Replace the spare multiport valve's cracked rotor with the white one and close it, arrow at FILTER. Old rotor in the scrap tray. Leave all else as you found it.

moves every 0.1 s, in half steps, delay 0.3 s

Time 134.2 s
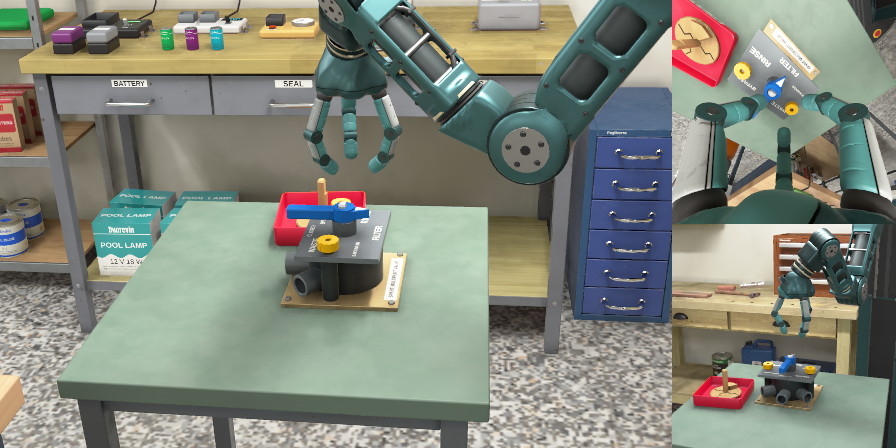C525 R500603529499600500507501400047t500468652i528516652m472516652e551585492

hold
hold
hold
hold
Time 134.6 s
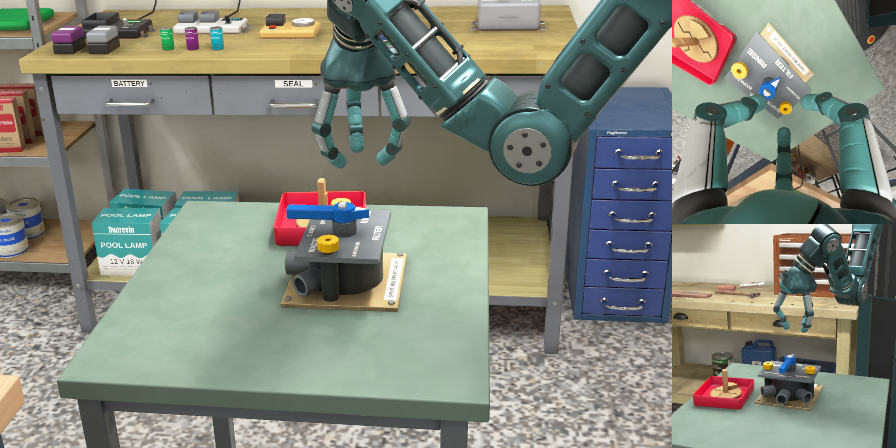C525 R502601528500600500510500401047t500468652i528516652m472516652e551585492

hold
hold
hold
hold
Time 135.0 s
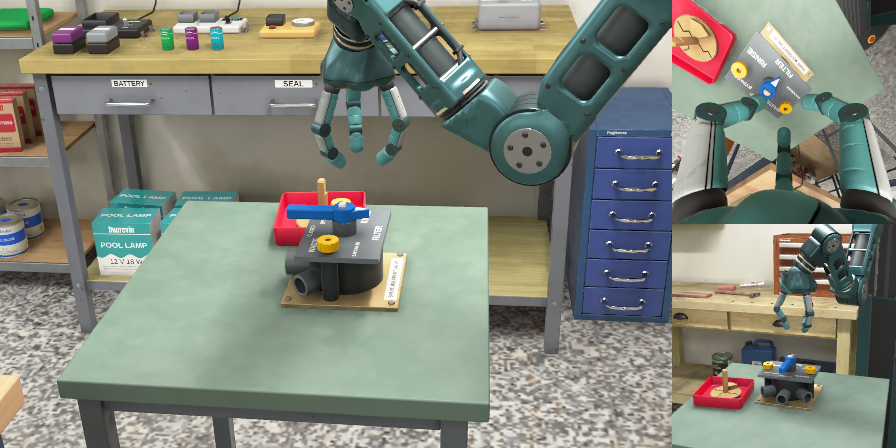C525 R502601528499600500510500401047t500468652i528516652m472516652e551585492

hold
hold
hold
hold
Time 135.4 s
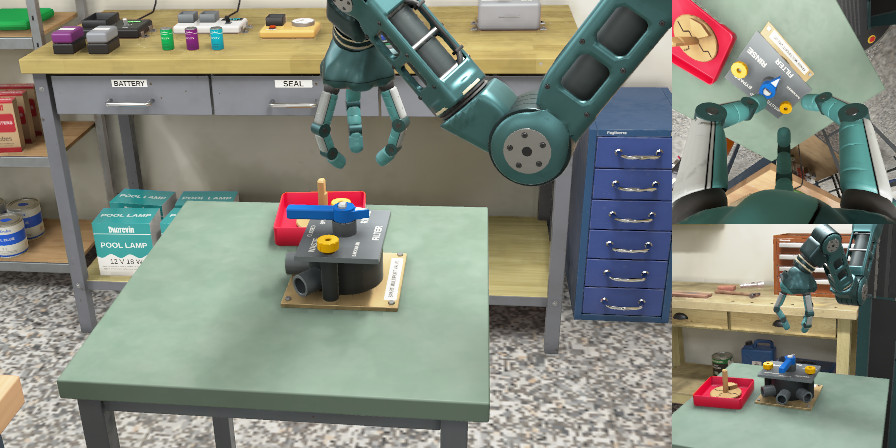C525 R502601528500600500510500401047t500468652i528516652m472516652e551585492

hold
hold
hold
hold
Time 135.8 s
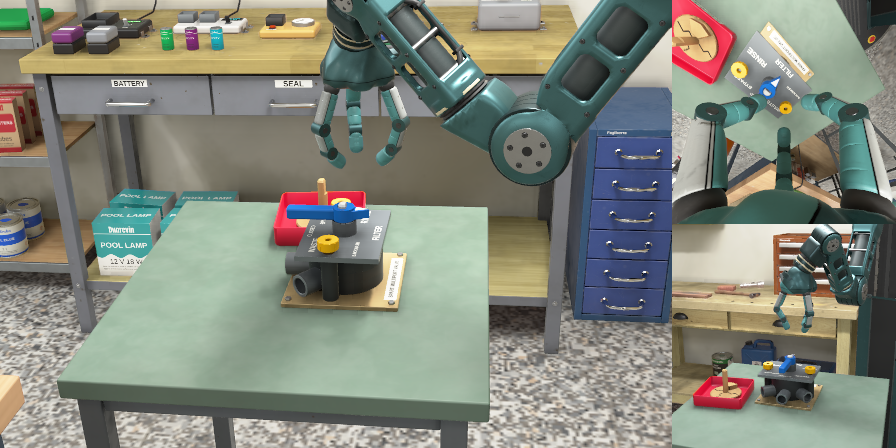C525 R502601528500600500510500401047t500468652i528516652m472516652e551585492

done
